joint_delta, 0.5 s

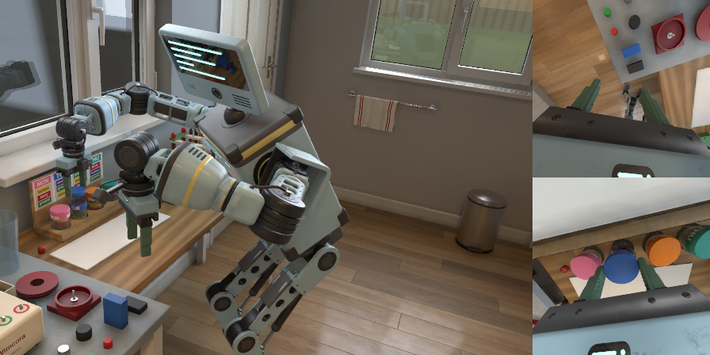R joints 137 37 -109 86 -77 81 -89, 586 -234 128, 1 0 -100, -71 -71 0, 57. L joints 143 62 -90 96 -78 108 -134, 495 387 274, 0 1 -100, 17 -99 -1, 70. Torso joints 341. Base. Camera 656 1306 832, -41 -83 -39, -91 41 9

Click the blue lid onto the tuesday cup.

R490501498502493491501493 B500500500
